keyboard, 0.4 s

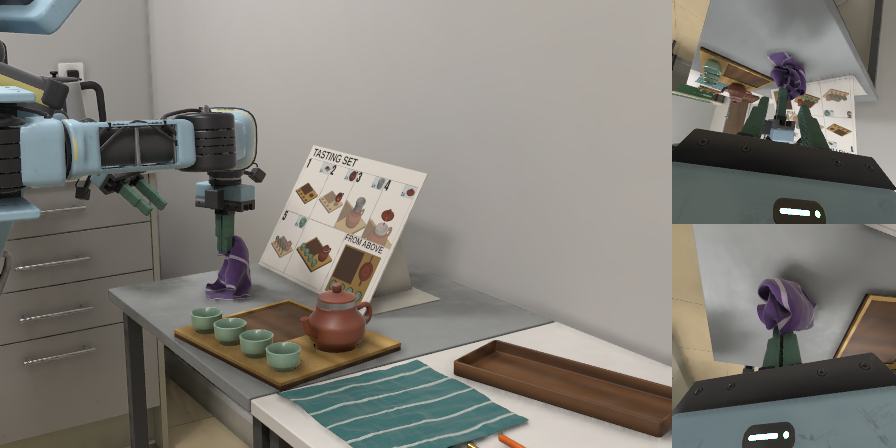R -220 483 1781, -3 100 -7, 86 -1 -51, 2. L -367 416 1835, 73 61 -30, 38 1 93, 42. Base. Camera 579, 0 24 97, 100 0 0

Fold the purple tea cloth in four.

R> d24 f39 w33 i3 q3 l2
